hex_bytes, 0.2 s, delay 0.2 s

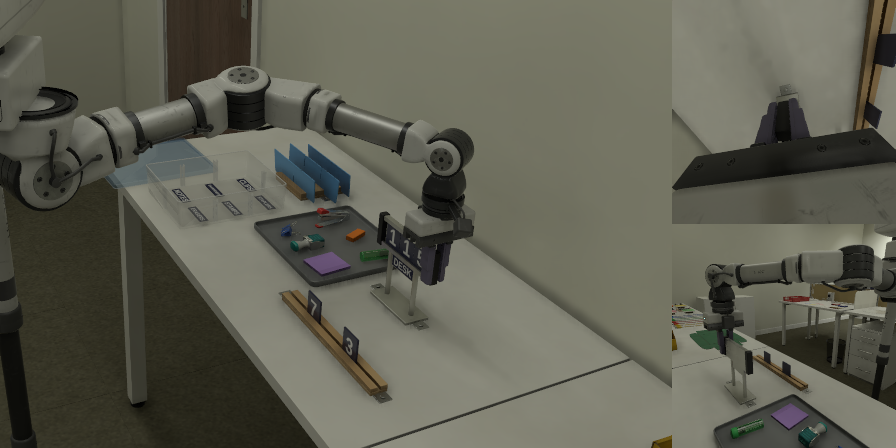R 213 733 1295, 0 100 1, -87 0 -49, 15. Camera 846, 3 45 89, 100 -7 0

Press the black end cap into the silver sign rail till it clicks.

7CC7FB805800800800FEE
